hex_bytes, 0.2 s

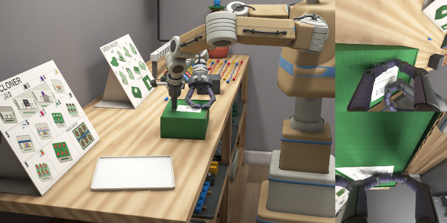R 123 531 1747, -1 79 -61, 99 -7 -11, 0, tips 0 -7 127, 0 9 130. L 21 519 1765, -3 82 57, -3 -57 82, 0, tips 0 15 145, 0 3 140. Base. Camera 1409, 0 29 96, 100 0 0

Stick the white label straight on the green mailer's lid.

8048007FD800800800DD78007B3837800800800800800800800800800F98800800800800800800800800800
